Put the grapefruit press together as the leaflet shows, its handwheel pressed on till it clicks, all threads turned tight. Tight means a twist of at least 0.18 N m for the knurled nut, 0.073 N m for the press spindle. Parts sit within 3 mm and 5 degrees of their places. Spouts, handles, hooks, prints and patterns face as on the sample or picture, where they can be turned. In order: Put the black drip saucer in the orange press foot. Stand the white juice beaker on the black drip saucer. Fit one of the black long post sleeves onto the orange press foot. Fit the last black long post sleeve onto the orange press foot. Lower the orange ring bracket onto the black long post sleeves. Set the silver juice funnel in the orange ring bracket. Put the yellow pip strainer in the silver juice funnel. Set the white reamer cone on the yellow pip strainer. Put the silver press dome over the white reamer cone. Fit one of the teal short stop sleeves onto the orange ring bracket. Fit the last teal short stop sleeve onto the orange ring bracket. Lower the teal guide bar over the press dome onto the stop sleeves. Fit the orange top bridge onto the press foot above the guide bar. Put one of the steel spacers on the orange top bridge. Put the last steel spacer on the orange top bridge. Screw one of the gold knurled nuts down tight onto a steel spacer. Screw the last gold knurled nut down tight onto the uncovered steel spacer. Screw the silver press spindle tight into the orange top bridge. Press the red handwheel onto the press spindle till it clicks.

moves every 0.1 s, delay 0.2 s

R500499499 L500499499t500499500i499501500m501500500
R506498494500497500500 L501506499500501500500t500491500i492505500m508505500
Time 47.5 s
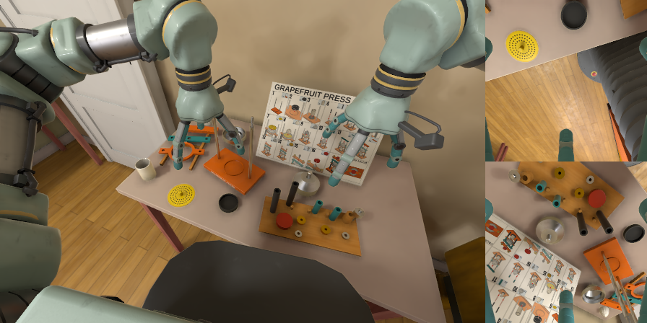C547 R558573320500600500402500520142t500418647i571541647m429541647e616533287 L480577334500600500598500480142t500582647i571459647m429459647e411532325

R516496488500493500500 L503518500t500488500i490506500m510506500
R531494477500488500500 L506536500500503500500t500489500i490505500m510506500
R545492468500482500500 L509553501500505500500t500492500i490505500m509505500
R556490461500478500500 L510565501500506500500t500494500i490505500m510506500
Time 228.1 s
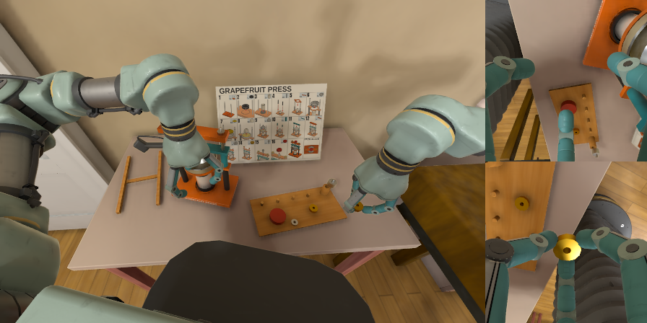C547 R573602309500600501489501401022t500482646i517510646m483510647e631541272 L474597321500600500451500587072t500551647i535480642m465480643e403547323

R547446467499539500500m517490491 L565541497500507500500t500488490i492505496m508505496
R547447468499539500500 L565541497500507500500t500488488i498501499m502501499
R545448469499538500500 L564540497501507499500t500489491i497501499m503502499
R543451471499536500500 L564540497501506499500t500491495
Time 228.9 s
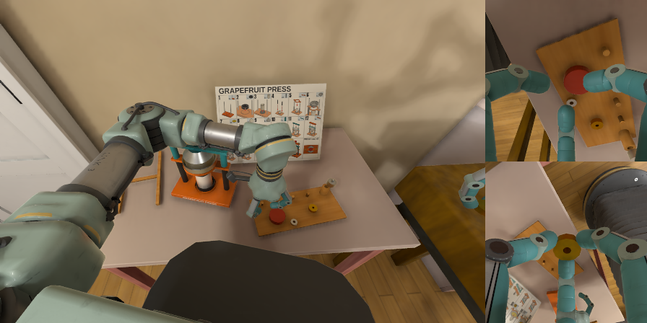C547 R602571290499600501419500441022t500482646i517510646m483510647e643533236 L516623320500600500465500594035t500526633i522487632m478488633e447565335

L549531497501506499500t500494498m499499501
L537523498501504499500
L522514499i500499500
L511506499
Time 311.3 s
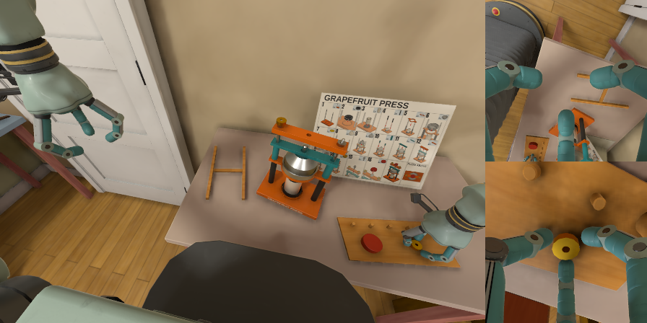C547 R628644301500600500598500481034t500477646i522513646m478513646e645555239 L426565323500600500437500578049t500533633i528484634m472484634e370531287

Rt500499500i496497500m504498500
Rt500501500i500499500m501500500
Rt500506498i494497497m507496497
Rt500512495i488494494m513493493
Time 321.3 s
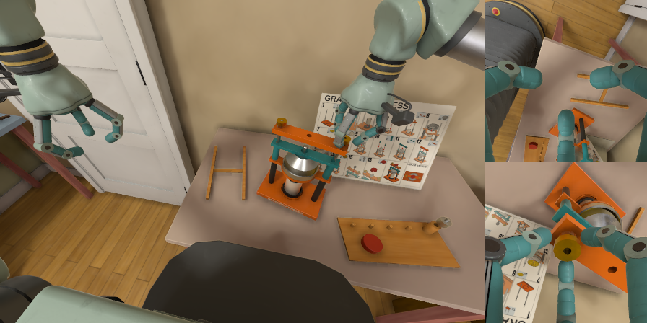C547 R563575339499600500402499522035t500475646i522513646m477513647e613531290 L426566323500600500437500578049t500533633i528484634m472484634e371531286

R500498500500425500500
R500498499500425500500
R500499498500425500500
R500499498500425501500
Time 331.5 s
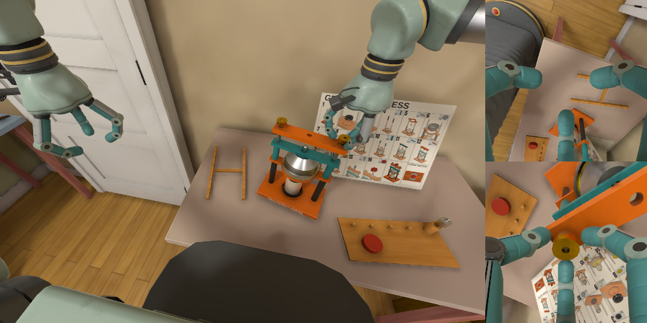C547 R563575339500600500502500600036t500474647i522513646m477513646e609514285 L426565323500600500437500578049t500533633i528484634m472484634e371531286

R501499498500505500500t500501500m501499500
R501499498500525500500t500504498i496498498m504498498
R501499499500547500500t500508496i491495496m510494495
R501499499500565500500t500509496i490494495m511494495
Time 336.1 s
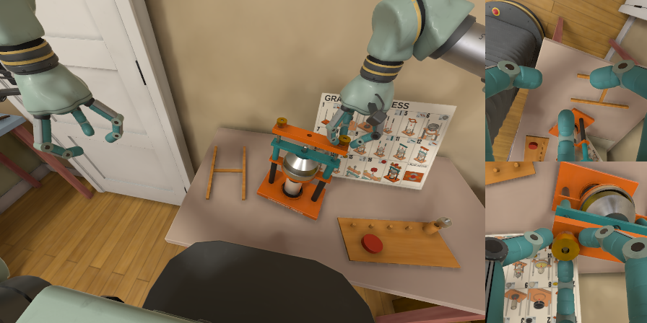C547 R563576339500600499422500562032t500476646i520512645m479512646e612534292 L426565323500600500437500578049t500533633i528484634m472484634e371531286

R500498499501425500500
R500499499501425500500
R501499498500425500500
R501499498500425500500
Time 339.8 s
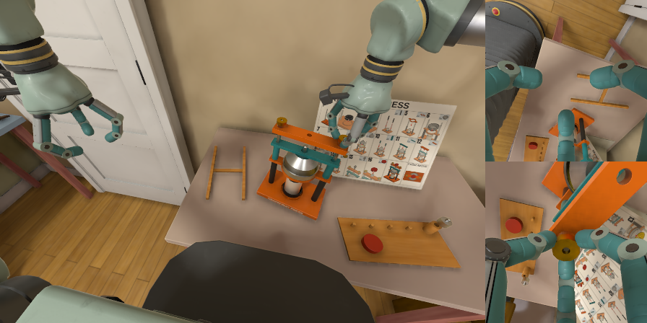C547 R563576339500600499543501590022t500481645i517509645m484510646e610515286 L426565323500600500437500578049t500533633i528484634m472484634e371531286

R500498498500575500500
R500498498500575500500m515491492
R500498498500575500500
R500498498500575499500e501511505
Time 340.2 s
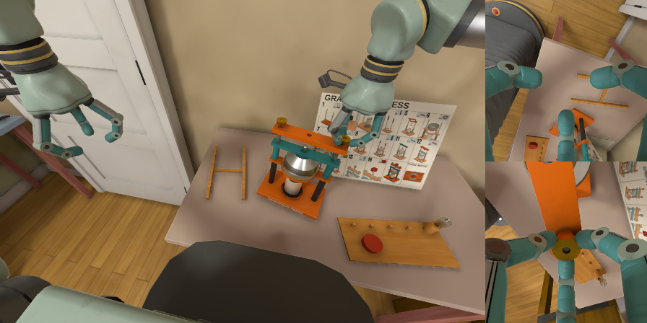C547 R562576339499600500593501536022t500481645i517509645m484510646e610517286 L426565323500600500437500578049t500533633i528484634m472484634e371531286

R500498498500575500500
R500498499500576500500
R500498499500576500500
R500498498499576500500
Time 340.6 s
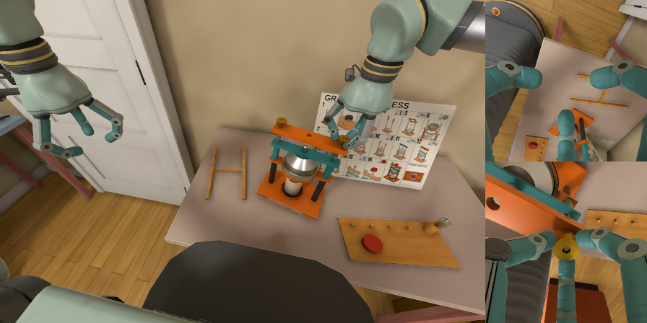C547 R562576338500600500582500443022t500481645i517509646m484510646e611520287 L426565323500600500437500578049t500533633i528484634m472484634e371531286

R500498498500575500500
R500498498500575500500
R500498499500575500500
R501498499499575500500
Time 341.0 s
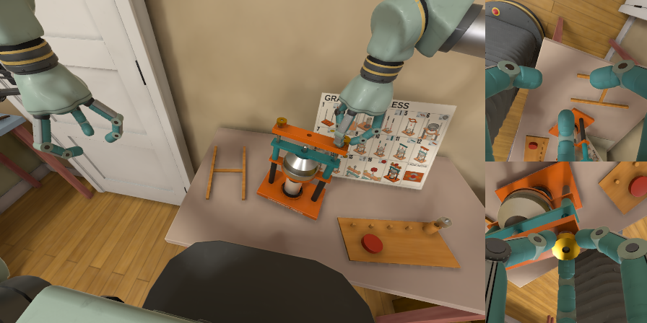C547 R562576338500600500508500400022t500480645i517509646m484510646e612523288 L426565323500600500437500578049t500533633i528484634m472484634e371531286

R501498499499575500500i484494492
R501498498500575500500
R500498498500575499500
R501498498500575500500
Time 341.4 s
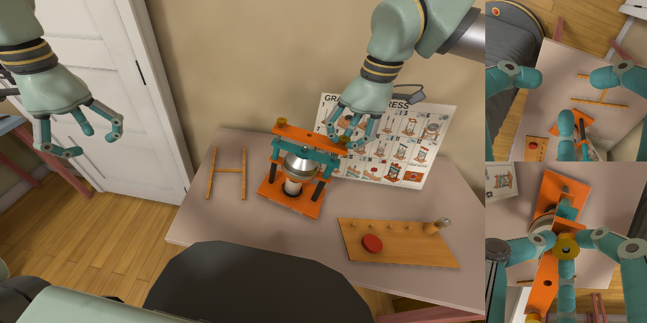C547 R563576339499600499429499429022t500480645i517509645m484509646e612526289 L426565323500600500437500578049t500533633i528484634m472484634e371531286

R501498498499576500500
R501498498500576500500
R500498498500576500500
R500498498500575500500
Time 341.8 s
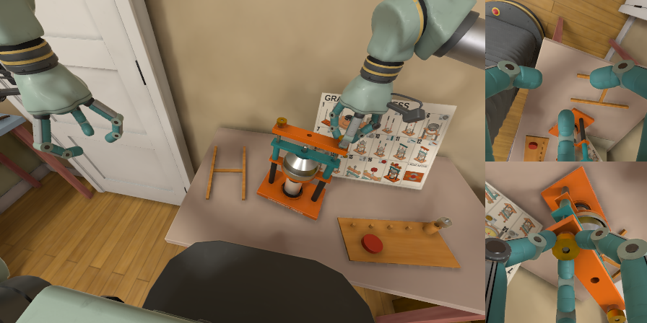C547 R563576339500600500400500509022t500480645i516509645m484509646e612530290 L426565323500600500437500578049t500533633i528484634m472484634e371531286

R501499498500575500500
R501499498499575500500i486493493
R501498498500562500500e496516507
R501498498500539500500
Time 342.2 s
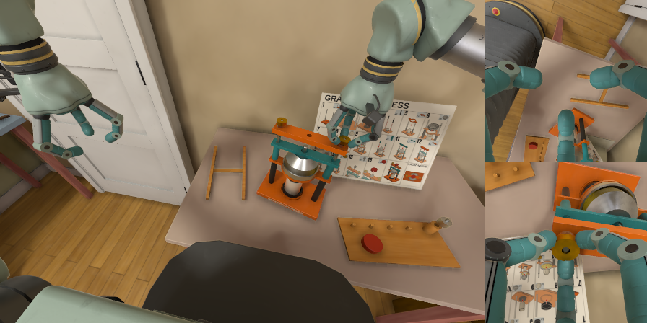C547 R562576339500600500443500582022t500481645i516510645m483509646e612534291 L426565323500600500437500578049t500533633i528484634m472484634e371531286

hold
hold
hold
hold
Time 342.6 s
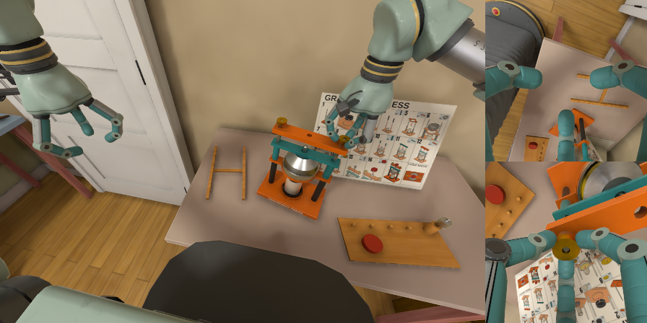C547 R563576339500600500484500599022t500481645i517509646m484510646e612538292 L425565323500600500437500578049t500533633i528484634m472484634e371531286

Rt500505498i493496497m508495496
Rt500499500i499500500m501500500
Rt500498500i501501500m499501500
R500499498500495500500t500497500i502501500m498501500
R500499499500475500500t500497500i503501500m498501500
R501499499500452500500t500498500
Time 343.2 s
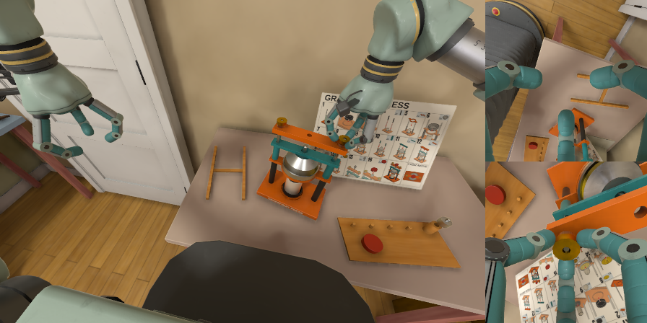C547 R563576338500600500484500599026t500479645i518511646m482511647e612538293 L426565323500600500437500578049t500533633i528484634m472484634e371531286

R501499499500434500500
R501499499500427501500i501501499m498501499
R501499499500425501500t500499501i501501500m497501500
R501498499500425501500t500498501i502501500
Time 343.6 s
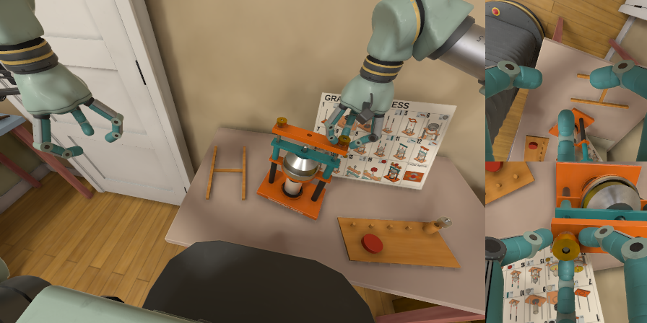C547 R563576339500600500436500577030t500477645i521511646m480512647e612535292 L426565323500600500437500578049t500533633i528484634m472484634e371531286

R501499498501424500500t500498501i502501501
R500499498501424500500m499501500
R500499498501424500500t500499500
R500498499500424500500
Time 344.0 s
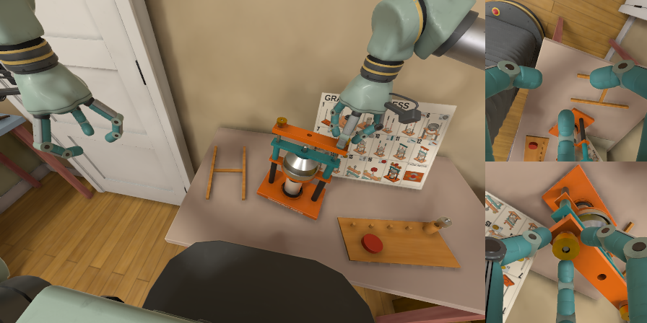C547 R563576339500600500400500500035t500475646i522513646m478512647e612530290 L426565323500600500437500578049t500533633i528484634m472484634e371531286

R501498499500424500500
R501499499500424500500
R501499498500424501500
R501499498500424501500
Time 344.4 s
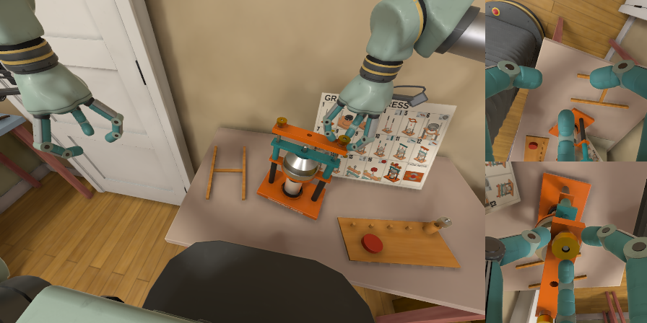C547 R563576339500600500437500423036t500474646i523513647m477513647e612526289 L426565323500600500437500578049t500533633i528484634m472484634e371531286

R501499498500424501500
R501499499501424500500
R501499499501424500500
R501498499501424500500
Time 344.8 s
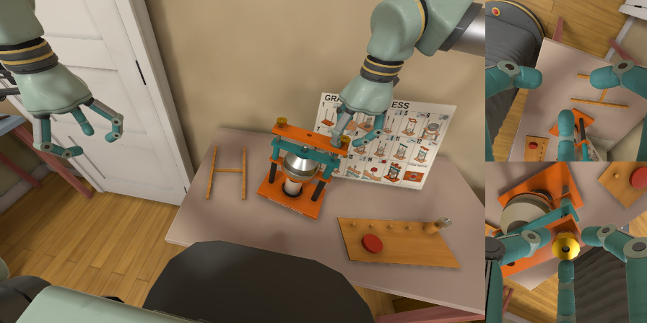C547 R563576339500600499519499402036t500474646i523513647m477513647e611522288 L426565323500600500437500578049t500533633i528484634m472484634e371531286

R501499498500424501500
R501499498500424501500
R501499498500424501500
R501499499501424500500
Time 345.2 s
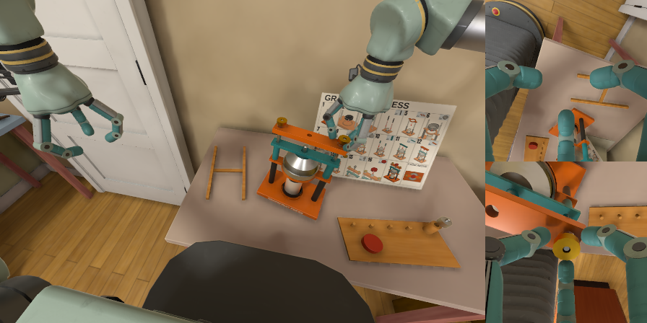C547 R563576339500600500588500453036t500474646i523513647m477513647e611519287 L426565323500600500437500578049t500533633i528484634m472484634e371531286

R501499499501424500500
R500498499501424500500
R501499499500424500500
R501499498500428500500
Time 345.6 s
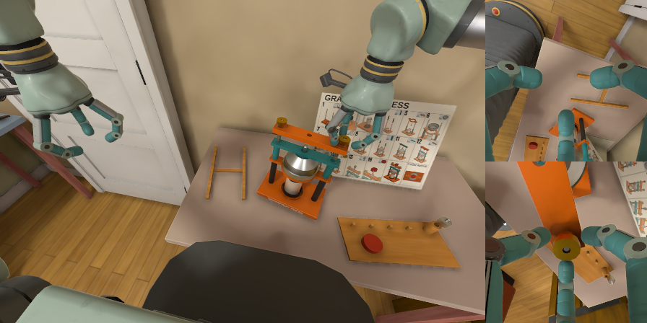C547 R563576339500600500593500538036t500474646i523513647m477513647e610517286 L426565323500600500437500578049t500533633i528484634m472484634e371531286

R501499498500449500500
R501499498500472500500
hold
hold
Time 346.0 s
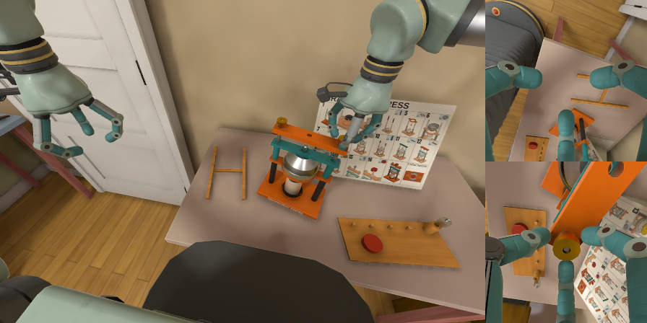C547 R563576339500600500546500589036t500474646i523513647m477513647e610515286 L426565323500600500437500578049t500533633i528484634m472484634e371531286

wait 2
Rt500505500i496498500m504498500
R500498499500501500500
Rt500505500i495498500m504498500
R500499499500505500500t500504500i496498500m504497500
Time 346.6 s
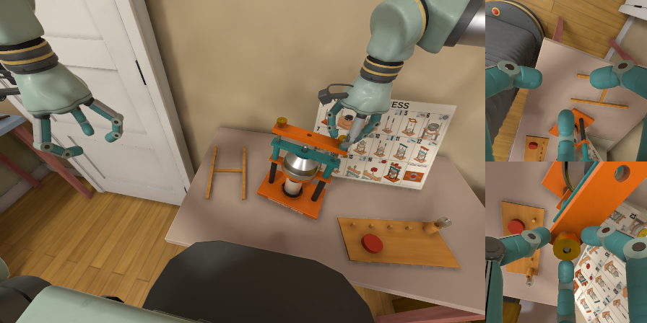C547 R563576339500600500538500592034t500475646i522512647m478513647e610515286 L426565323500600500437500578049t500533633i528484634m472484634e371531286

R501499499500523500500t500502499i497498499m503498499
R501499499500545500500t500507497i490494495m510494495
R501499499500562500500t500513494i483491491m517490491
R501499498500569500500t500515493i480490489m519488489
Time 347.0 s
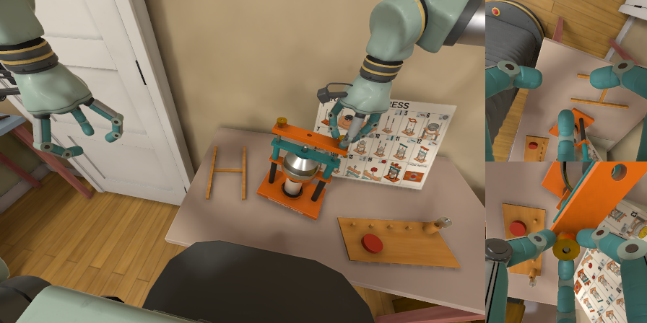C547 R563576339500600499545500589025t500480647i518510647m482511647e609515286 L426565323500600500437500578049t500533633i528484634m472484634e371531286

R501499498500571500500t500510495i487493493m512492493e503510503
R501499498500571500500t500510496m512492494
R501499498500571500500
R501498498500570500500
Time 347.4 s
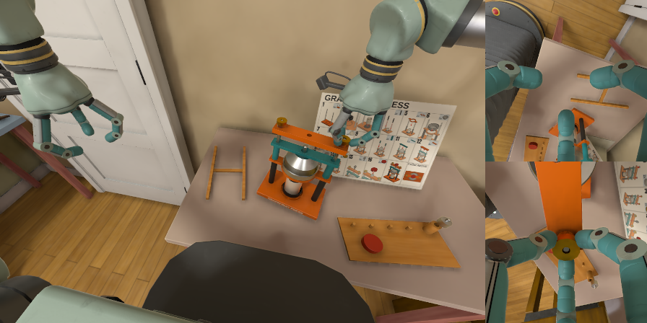C547 R563576339500600499594500535022t500481646i517509646m483510646e610517286 L426565323500600500437500578049t500533633i528484634m472484634e371531286

R501499498500564500500
R501499498500556500500i485496493
R500499498500547500500t500511495i483499493m510487493
R501499498500539499500t500512494i480499491m511486492
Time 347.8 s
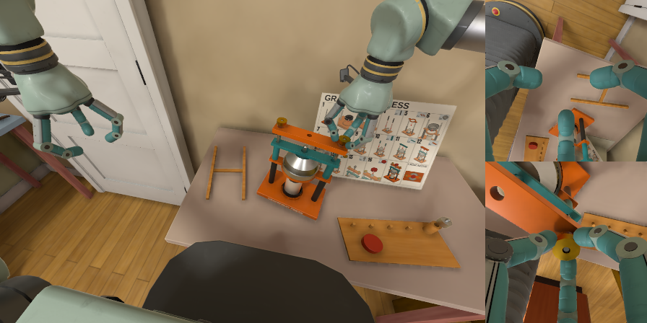C547 R563576339499600500590500457023t500481646i519506646m485512646e611520287 L426565323500600500437500578049t500533633i528484634m472484634e371531286

R501499498500526499500t500514493i478498490m513484490
Ri477497489m513484490
Rm513483490
hold
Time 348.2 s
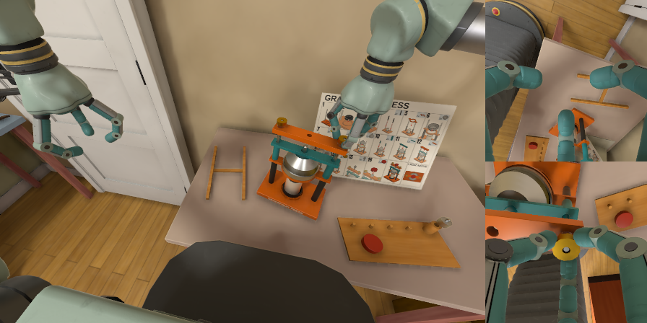C547 R563576339500600500560500420022t500481646i518507646m485512645e611521287 L426565323500600500437500578049t500533633i528484634m472484634e371531286

hold
R501498498500513500500
R501498498500525500500
R500499498500534500500i478497489m512483490
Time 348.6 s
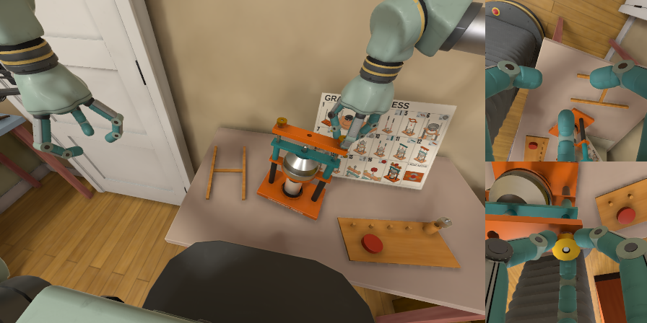C547 R563576339500600500558500418021t500481646i517508646m485511645e611521287 L426565323500600500437500578049t500533633i528484634m472484634e371531286

R501499498500534500500
R501499498500524500500
hold
hold
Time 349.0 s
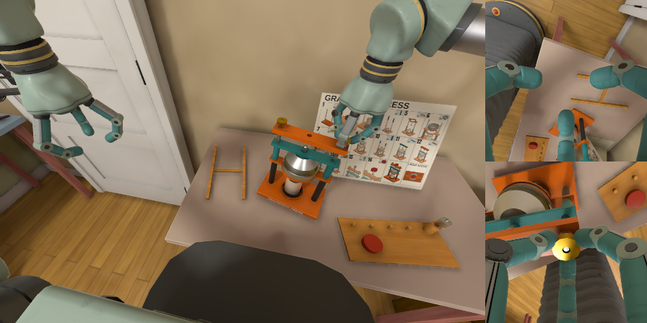C547 R563576339500600500530500405022t500481646i518508646m485511645e611522288 L426565323500600500437500578049t500533633i528484634m472484634e371531286

Rt501516493i479499491m513481490
hold
hold
R499498498500520500500t501516492i479500491m513480489
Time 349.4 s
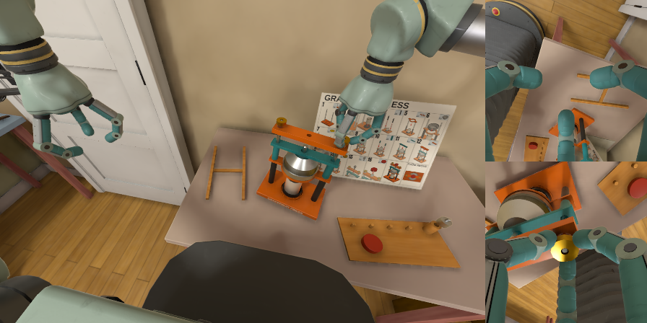C547 R563576339500600500519500402022t500481646i516507645m484511646e611522288 L425565323500600500437500578049t500533633i528484634m472484634e370531286

R499498498500540500500
R499499498500556500500
R500499499500559500500t501516492i483493491m514484490
R501499499500553500500i486488491m515491492
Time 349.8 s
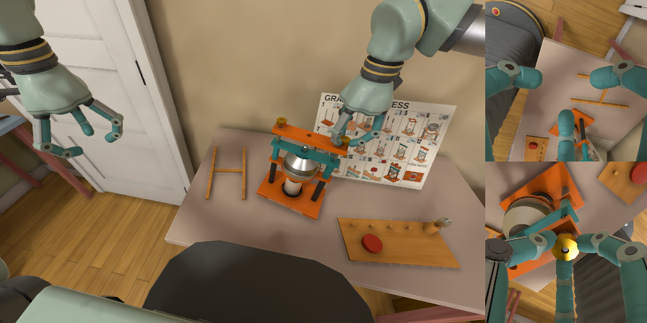C547 R563576339500600500502500400022t500481646i513512645m482508645e611523288 L425565323500600500437500578049t500533633i528484634m472484634e370531286

R503499498500544500500i489483492m513499495
R504499497500537500500i490480491m510504498
R503499497500531500500i489479490m510503497
R502500497500522500500t500515492i489480490m513501495
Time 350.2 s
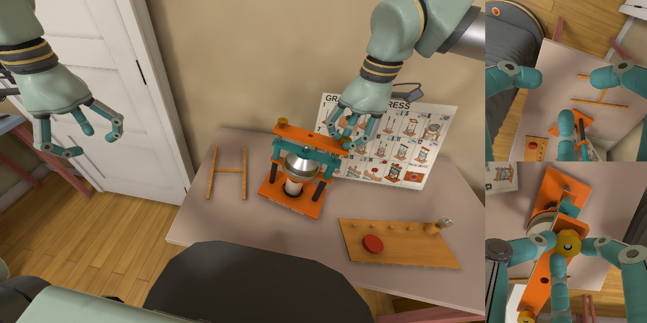C547 R563576339500600500440500420021t500481646i512517645m484500643e612525288 L426565323500600500437500578049t500533633i528484634m472484634e371531286

R502500497i488480490m515500494
hold
Rt500516492i486480489
hold
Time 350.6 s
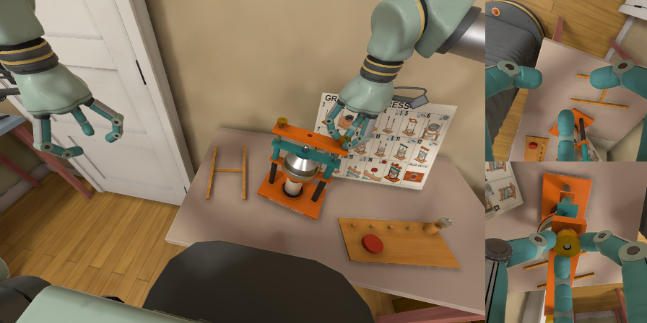C547 R562576339500600500423500437021t500481646i516514646m485504644e612526289 L426565323500600500437500578049t500533633i528484634m472484634e371531286

Ri486479489m514500495
R503500496499507500500
R503500496499519500500
R503500496499530500500i485480488m514500495
R502500496500534500500
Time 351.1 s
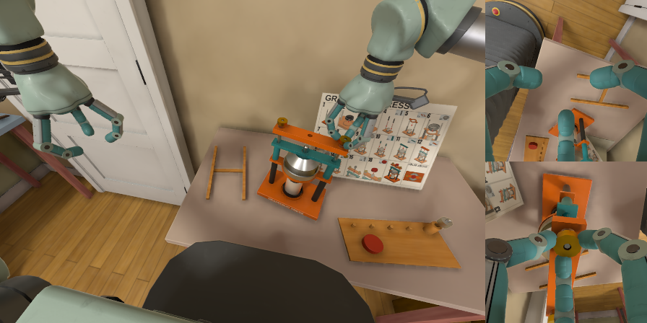C548 R563576339499600500420500440021t500481646i518511646m485505644e612526288 L426565323500600500437500578049t500533633i528484634m472484634e371531286

R502500497500528500500i482485488m515497493
R501500497500517500500i481488489m515493492
Rt501515492i480491489m514491492
Rt501515492i479492489m513489492
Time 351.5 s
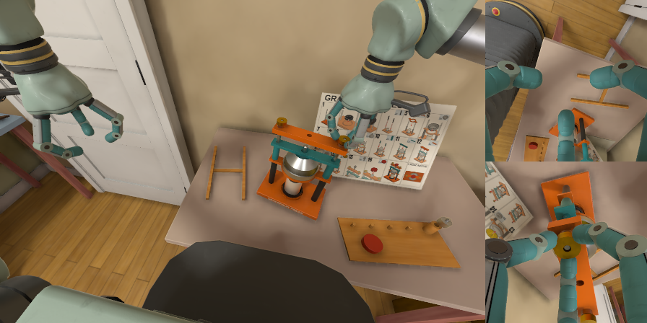C547 R563576339499600500404500471022t500482645i520504645m486512645e612528289 L426565323500600500437500578049t500533633i528484634m472484634e371531286

Rt501515493i479493490m512488493
Rt501515493i478494490
Rt501511495i484495493m509491495
Rt500504498i494498498m503497498
Rt500499500i501500500m500501500
R500500497499499500500t500498500i502501500m499501500
R501500497499496500500t500498500i503502500m498502500
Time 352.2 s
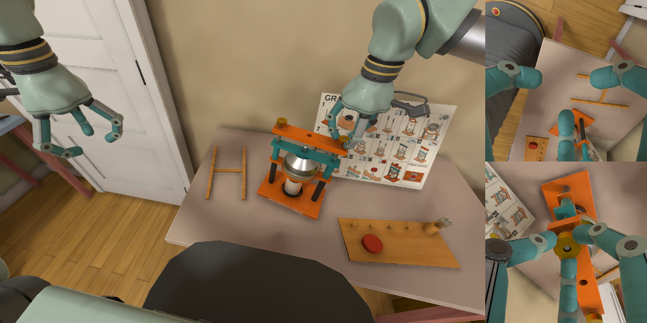C547 R563576339499600500403500474023t500481646i520504646m486512646e612528289 L426565323500600500437500578049t500533633i528484634m472484634e371531286

R501500498500480500500t500497500i504502500m497502500
R501499499500462500500t500495500i503505500m494501500
R501499499501448500500i501506500
R500498499500445500500i500506501m496500501
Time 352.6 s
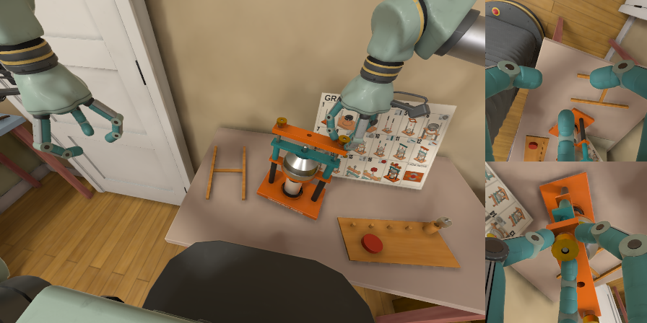C547 R563576339499600499405499469029t500477646i523506646m483514646e612528289 L426565323500600500437500578049t500533633i528484634m472484634e371531286

R500499499501460500500
R500498499500478500500
Rt500500501m499499500
hold
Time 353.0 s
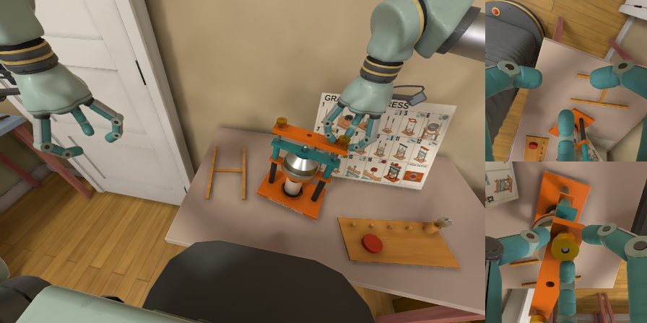C547 R563576339500600500437500422037t500473646i524512646m478514647e612525289 L426565323500600500437500578049t500533633i528484634m472484634e371531286

Ri499501500
hold
Rt500506500i495498500m504497500
R502499499501500500500
Rt500506500i496497500m505497500
